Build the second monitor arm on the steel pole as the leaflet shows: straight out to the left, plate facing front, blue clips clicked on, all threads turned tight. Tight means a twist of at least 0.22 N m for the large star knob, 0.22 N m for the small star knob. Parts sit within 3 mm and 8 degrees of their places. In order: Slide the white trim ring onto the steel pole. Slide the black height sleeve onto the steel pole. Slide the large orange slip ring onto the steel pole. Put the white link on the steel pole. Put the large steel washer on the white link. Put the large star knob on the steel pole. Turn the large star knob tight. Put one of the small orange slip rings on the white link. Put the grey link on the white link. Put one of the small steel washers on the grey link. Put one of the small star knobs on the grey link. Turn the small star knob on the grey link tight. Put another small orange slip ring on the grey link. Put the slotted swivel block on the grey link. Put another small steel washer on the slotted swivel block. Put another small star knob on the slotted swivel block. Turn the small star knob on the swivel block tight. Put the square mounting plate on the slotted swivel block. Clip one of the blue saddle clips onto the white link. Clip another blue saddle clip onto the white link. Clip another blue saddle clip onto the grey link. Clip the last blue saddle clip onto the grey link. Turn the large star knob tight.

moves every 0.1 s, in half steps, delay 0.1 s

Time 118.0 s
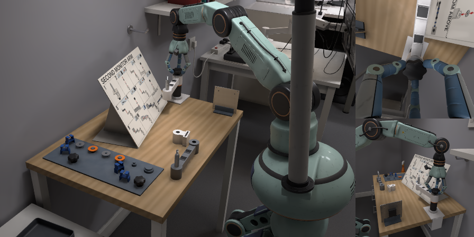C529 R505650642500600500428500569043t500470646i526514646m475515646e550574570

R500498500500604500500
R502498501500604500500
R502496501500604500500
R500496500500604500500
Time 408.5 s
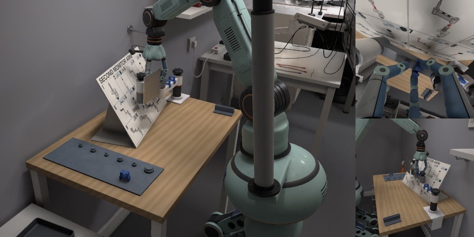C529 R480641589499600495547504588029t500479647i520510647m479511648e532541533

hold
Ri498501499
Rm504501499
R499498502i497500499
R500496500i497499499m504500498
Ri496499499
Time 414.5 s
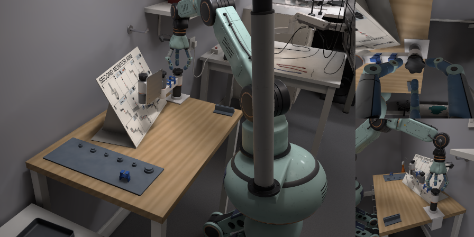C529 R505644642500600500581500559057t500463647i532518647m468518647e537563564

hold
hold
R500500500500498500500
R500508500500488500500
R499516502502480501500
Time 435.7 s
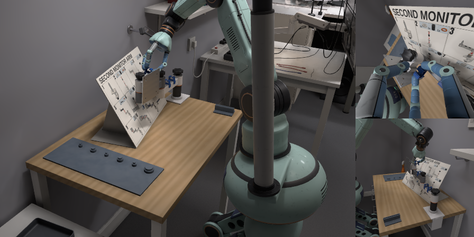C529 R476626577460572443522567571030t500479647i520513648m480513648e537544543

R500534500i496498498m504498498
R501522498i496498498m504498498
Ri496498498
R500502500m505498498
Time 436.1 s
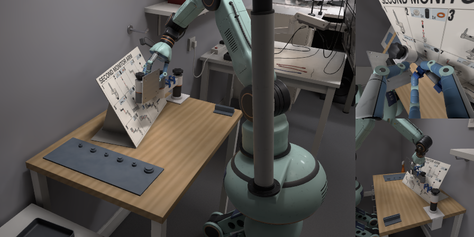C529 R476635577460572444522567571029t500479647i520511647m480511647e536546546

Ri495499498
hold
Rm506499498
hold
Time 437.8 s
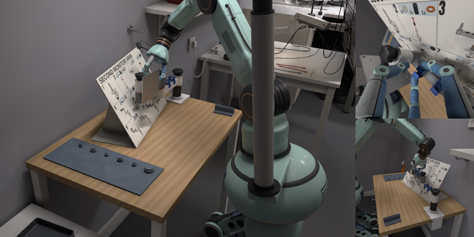C529 R475637578467574442531567567028t500479647i519511647m481511647e533550548

R498504501i493499498
R500506500
Rm509499498
hold
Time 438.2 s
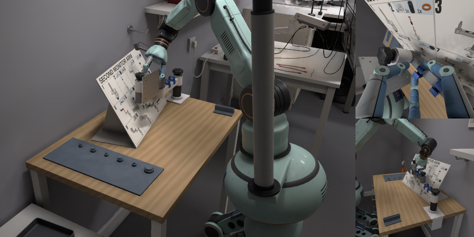C529 R474638578470574440534567566028t500479647i519512647m481511647e531552550

Ri492498498
Rm509499497
hold
Ri491498497
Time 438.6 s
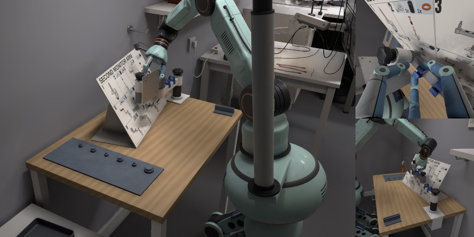C529 R474638578470574440534567566028t500479647i520511647m481511647e531552550

hold
Ri491497496m509500496
hold
hold
hold
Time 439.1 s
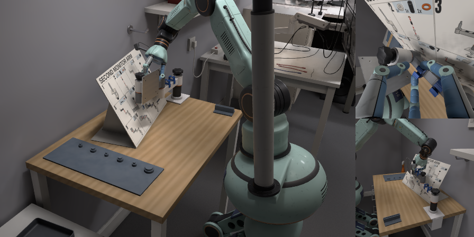C529 R474638578470574440534567566027t500479647i519510647m481511647e531552550

hold
hold
Ri491499497
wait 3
Ri490499496m510499497
hold
hold
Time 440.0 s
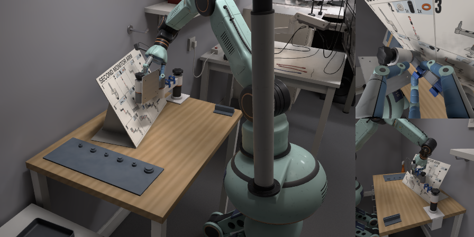C529 R474638578470574440534567566027t500479647i519510647m481511647e531552550

hold
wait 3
Rm511499497
Ri490500497m511499496
hold
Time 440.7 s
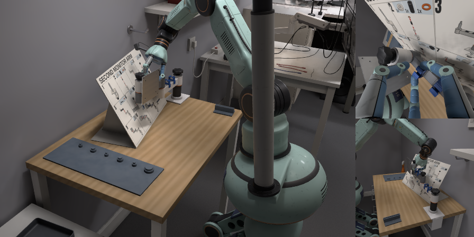C529 R474638578470574440534567566027t500479647i519510646m481511647e531552550

R500502500498502499500m512499496
R501506498
R501510498
R500514500499500502500
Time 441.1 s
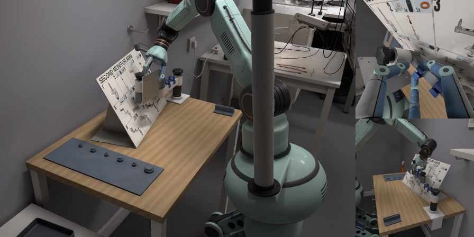C529 R474639578469574440534567565028t500479647i519511647m481511647e531552550

R500516500
R500516500
R500520500
R498522499
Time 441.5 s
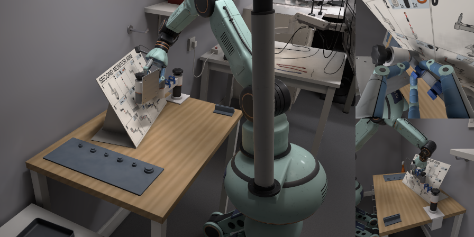C529 R474642579468574440534568565025t500479647i519506645m481506645e531553551

R499520498
Rm510505499
Ri490506499m509507499
Ri490507500m509508500
Ri490508500
Ri490510500m508509501
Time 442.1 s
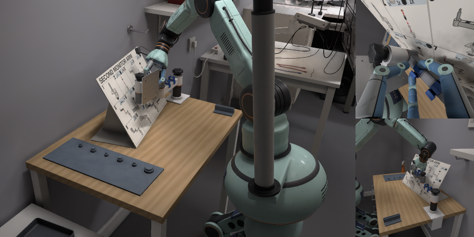C529 R475643579468574440534568565024t500479647i519504645m481504645e531553551

R497508497i491511500m508510501
R497500497i491512500m508511501
R497494497i490512500m508512501
R499490498i490513499m509512500
R501488498i489511498m510511498
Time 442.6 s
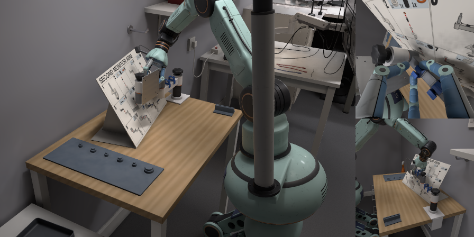C529 R474641578469574440534568565027t500479647i519510647m481509647e531553551

R500488500
R501492502i489505497m510505497
R501496504i488503496m511503496
Ri488502495
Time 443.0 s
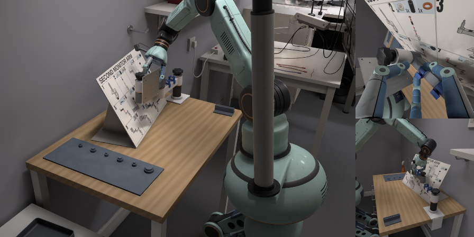C529 R474639578469573440534568565033t500479647i519518648m480518648e531552550

Ri488501495m512500495
R503498505i488499495m513499495
Ri488498495m513498495
Ri488497494m513497494
Ri488496494m514496494
Ri488495494m514496494
Ri487495495m514495494
R503500505i487494494m514494493
R503508503i487493494m514494493
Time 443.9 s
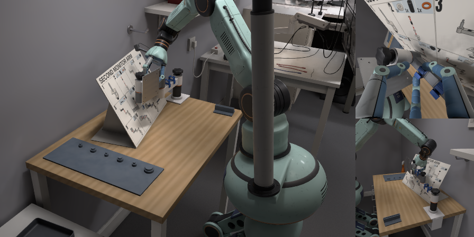C529 R474639578469573440534568565031t500479647i519515647m481515647e531552550

R506508500501498498500i488493494m513493493
R511502497501496498500i488494494
R514500496500494500500i487495495m513496495
R516500494500494500500
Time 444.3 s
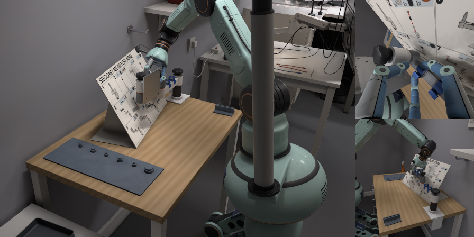C529 R475640578470574439533568566027t500479647i520511646m482511646e531552550

R514498494500494500500i486496495
R514498494500494500500
R510498495m511497496
Ri484497495
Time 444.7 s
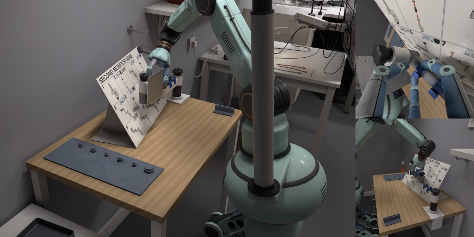C529 R479640576472574438530568567027t500479647i520510646m482510646e532551550

hold
R501500498500498500500m511497496
Ri485496494
hold
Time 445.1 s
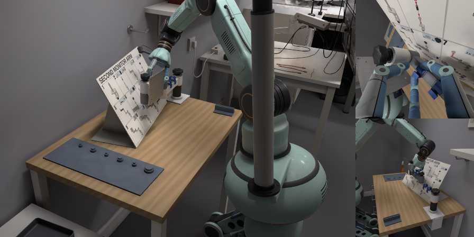C529 R479640576473574438529568568027t500479647i519511647m481510647e532551550

Ri485496494m512498495
hold
hold
R500500500
hold
Rm513498495
hold
hold
hold
Rm514498495
hold
hold
hold
Ri486497494
hold
hold
Rm514498494
hold
Rm515498494
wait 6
Rm515499495
hold
Rm516499494
hold
hold
hold
Rt500498500i488498494m514500494
Rt500494500i492500495m510502495
Ri493501495
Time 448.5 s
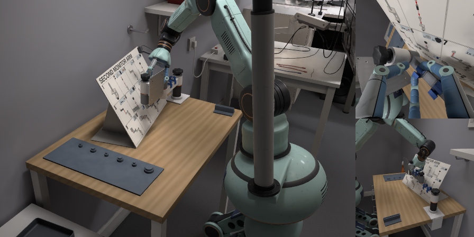C529 R479640576473574438529568567028t500477647i519511646m481511646e532551550

Rm508503496
Ri493501496
Ri494500497m507503497
Ri494500498m506502498
Ri495500498m505502498
Ri495501499m504502499
Ri496501499m503503499
Ri496501500
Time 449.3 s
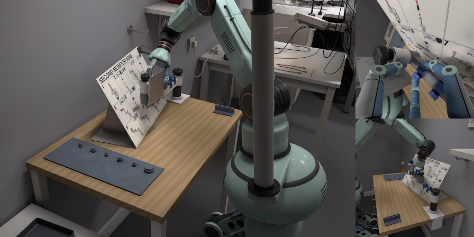C529 R479640576473573438529568567034t500473647i520513645m481513645e532551550

Ri497501500m502502500
R501498502m501502500
R501484502501502498500i498501500
R503468505503502497500t500497499i501502500m497503500
R510454524509504490500t500490499i509506500m490506500
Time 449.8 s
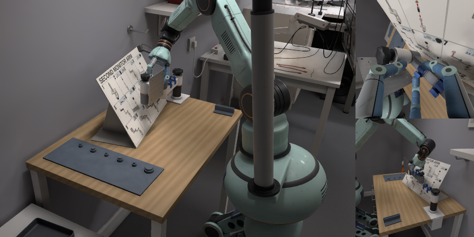C529 R479637577473574439531567568037t500472647i521514646m480516645e533550548

R519448547515508486500t500491500i511506500m488505501
R527454569518512482500i510503501m491502501
R534466581520514481500m495499501
R536482588523514480500
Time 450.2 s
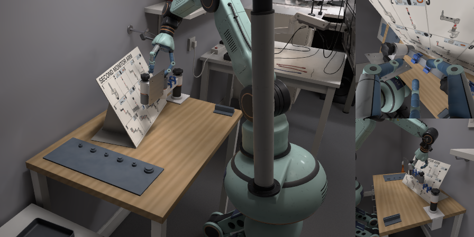C529 R484628588478583449542555572057t500463647i531519646m469520646e535548548

R538494591522514482500
R536502594522516482500
R537506592524516482500
R539508593524516482500
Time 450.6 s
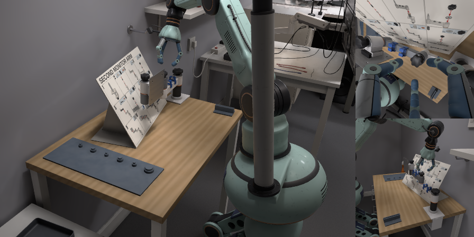C529 R493627611486594468559534574058t500463647i532519647m468519647e537552554

R539512593525516485500
R537522592525516485500
R534532588525516485500
R530542576525516487500
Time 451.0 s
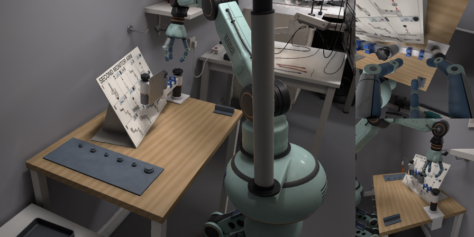C529 R500630629493599484569516571058t500463647i532519647m468519647e538557559

R525548564522514490500
R517546543517510493500
R508542521512506495500
R502534507
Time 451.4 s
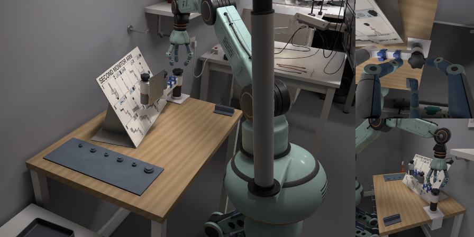C529 R505640642499600498576502565058t500463647i532519647m468519647e538562564

R500522500504500499500
R498512499
hold
R500502500
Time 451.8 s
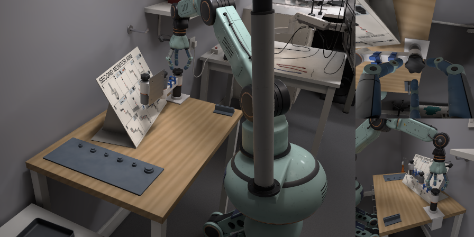C529 R505644642500600501576500564058t500463647i532519647m468519647e537562564

hold
hold
R500508500498498499500
R499518502498496499500
R499522502500496500500
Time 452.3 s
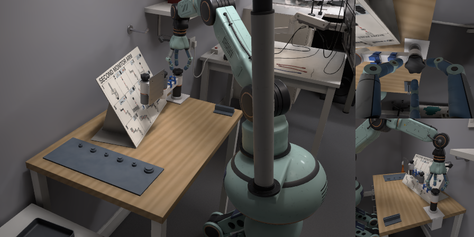C529 R505645642500600500576500565058t500463647i532519647m468519647e537563564

R500520500
R500516500
R500512500
hold
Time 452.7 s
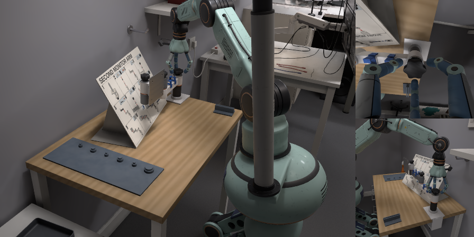C529 R505649642500600500575500566058t500463647i532519647m468519647e536564565

R500502500
Rt500505500i496497500m504498500
hold
Rt500505500i495497500m504498500
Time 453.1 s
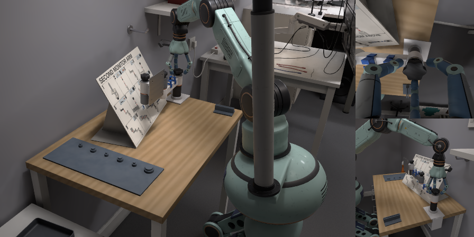C529 R505650642500600500575500566054t500466647i530517647m469518647e536564565

Rt500505500i495498500m504497500
Rt500502500i495498500m504497500
Ri498499499m501499499
Rt500512496i486492494m514492494
Rt500522491i474485486m527485487
Rt500529486i466481479m534481480
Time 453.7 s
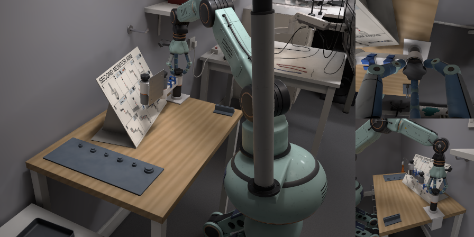C529 R505650643500600500575500566046t500469647i526515646m472516646e536564565

hold
Rt500527487i467482480
Rm533480480
hold
R502498499500506500500
R502498499500534500500
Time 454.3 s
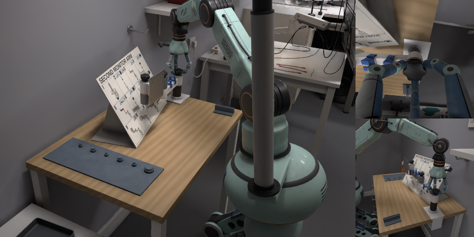C529 R505650643500600500576500565043t500471646i525513646m474516646e536564565

R502498499500560500500
R500498500500546500500i465486481m531479481
R500498500500518500500i463489480m529476481
hold
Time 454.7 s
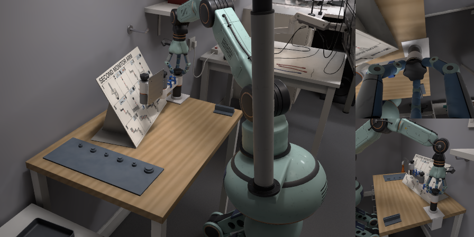C529 R505650642500600500591500540042t500472646i528509646m477519646e536564565

Ri463490480m527474481
hold
Ri463490480m527473481
hold
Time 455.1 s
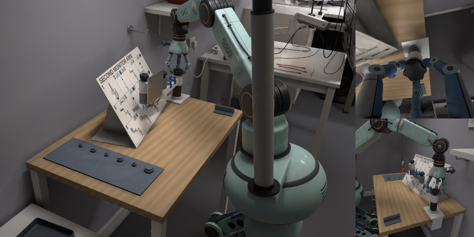C529 R505650642500600500592500540042t500472646i527511646m476518646e536564565

Ri462491480m527472481
hold
hold
hold
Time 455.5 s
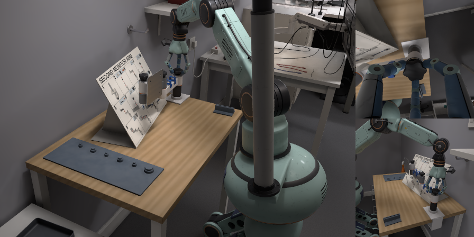C529 R505650643500600500592500540042t500472646i525514646m475516646e536564565

hold
R501496498
hold
hold
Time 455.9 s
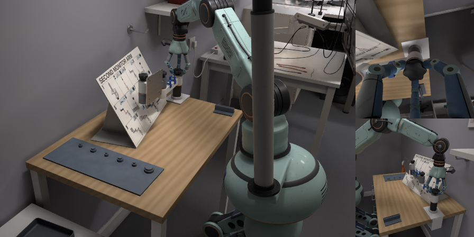C529 R505650643500600500591500540042t500472646i525514646m475516646e536564565

R501496498500512500500
R501496498500520500500
hold
R501496498500506500500
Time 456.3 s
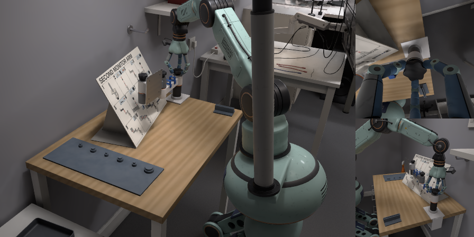C529 R505650642500600500594500534042t500472646i525514646m475515646e536564565

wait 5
Ri465487480m527474480
hold
hold
Rt500514495i481492492m516487492
Rt500501500i499500500m501500500
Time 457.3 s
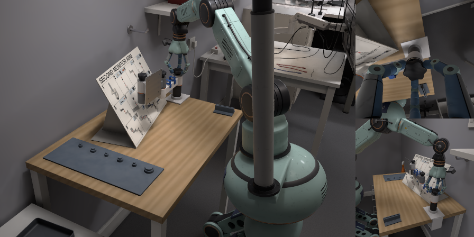C529 R505650642500600500594500533042t500471646i525514646m475515646e536564565

Rt500498500i501501500m498501500
Rt500496500i502502500m496502500
Rt500494500i504504500m495502500
Rt500494500i505504500m495502500
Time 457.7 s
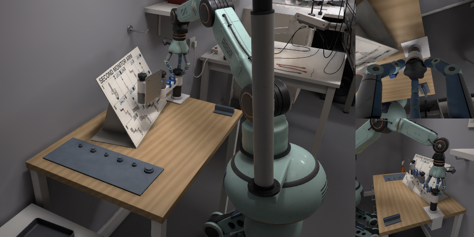C529 R505649642500600500595500532051t500467646i529516646m471517646e536564565

Ri503502500m497501500
hold
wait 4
R500502500
hold
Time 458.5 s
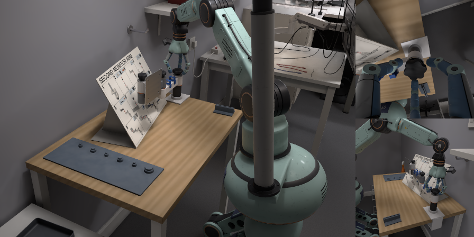C529 R505650642500600500595500532058t500463646i532518646m468518646e536564565

hold
hold
R500482500t500511500i490494500m510494500
R495462496500502500500
R482446482500508500500t500505500i497498500m503498500
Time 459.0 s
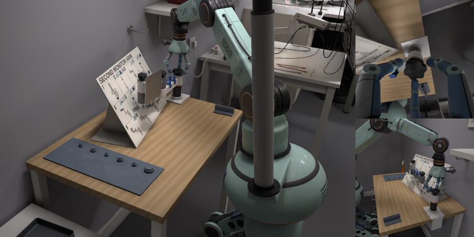C529 R505647642500600500595500532047t500469646i527516647m473516646e537563564

R470438466499514498500t500507498i490494497m509495497
R459430454499516496500t500503500i498499500m502499500
R450428450499518496500t500508498i489494496m511494496
R444432444499518496500t500499501i502501501m499500501
